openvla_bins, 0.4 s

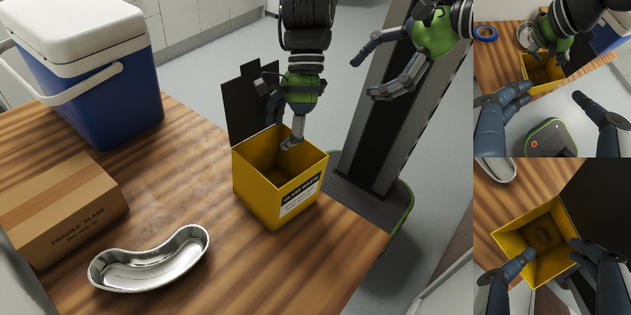R 89 -54 633, -20 60 78, -23 -80 55, 52, tips 0 -35 146, 12 34 147, -12 34 147. L 240 -151 562, -70 48 53, -21 -84 49, 62, tips 0 40 145, 12 -39 146, -12 -39 146. Camera 632, -2 -69 -72

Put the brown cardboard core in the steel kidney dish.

128 132 128 126 129 136 105 128 128 128 128 128 128 128 128 128 128 128 128 128 128 128 125 128 128 128 128 128 128 128 128 128
